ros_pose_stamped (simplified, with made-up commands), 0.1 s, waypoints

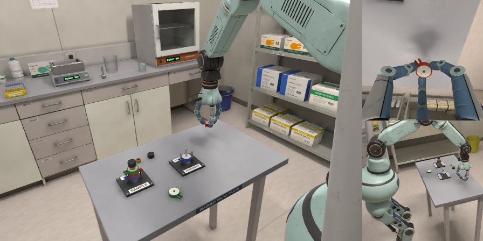R 553 -92 74, -1 0 -100, 92 -39 -1, 30, tips 0 -21 145, 22 12 146, -20 10 146. Base. Camera -145 427 524, 78 -43 -45, -50 -86 -3
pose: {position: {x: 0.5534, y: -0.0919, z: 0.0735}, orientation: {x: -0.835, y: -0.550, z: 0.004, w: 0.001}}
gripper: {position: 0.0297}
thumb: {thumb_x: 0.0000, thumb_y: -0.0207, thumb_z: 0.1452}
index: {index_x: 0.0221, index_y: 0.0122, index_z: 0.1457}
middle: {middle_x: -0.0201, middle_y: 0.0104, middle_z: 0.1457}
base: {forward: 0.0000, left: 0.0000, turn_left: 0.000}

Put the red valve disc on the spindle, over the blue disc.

pose: {position: {x: 0.5321, y: -0.0565, z: 0.0841}, orientation: {x: -0.653, y: -0.757, z: 0.004, w: 0.003}}
gripper: {position: 0.0149}
thumb: {thumb_x: 0.0000, thumb_y: -0.0110, thumb_z: 0.1409}
index: {index_x: 0.0070, index_y: 0.0043, index_z: 0.1390}
middle: {middle_x: -0.0045, middle_y: 0.0027, middle_z: 0.1388}
base: {forward: 0.0002, left: -0.0001, turn_left: 0.000}
